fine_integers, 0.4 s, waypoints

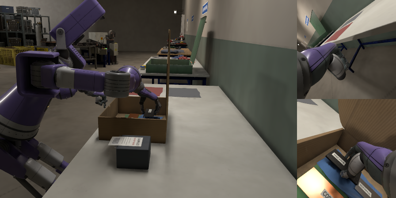R 534 9 855, 1 9 -100, 100 7 2, 46, tips 15 16 124, 21 80 125, 4 75 126, -13 71 121. L 275 476 752, 21 14 -97, -80 -55 -25, 0, tips 21 -44 80, 18 -48 125, 6 -44 75, -10 -40 66. Base. Camera 381 -1246 1251, 11 96 -25, 99 -11 1
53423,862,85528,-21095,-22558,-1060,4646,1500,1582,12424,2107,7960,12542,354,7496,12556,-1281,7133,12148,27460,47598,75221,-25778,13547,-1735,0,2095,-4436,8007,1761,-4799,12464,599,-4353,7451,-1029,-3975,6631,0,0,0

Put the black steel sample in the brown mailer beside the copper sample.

53502,1028,84443,-21130,-22529,-1108,3164,1623,3614,12053,2075,6706,12380,384,6689,12355,-1278,7113,12140,27428,47631,75202,-25775,13550,-1735,0,2093,-4447,8003,1759,-4809,12488,663,-4348,7477,-1034,-3990,6652,7,-15,1
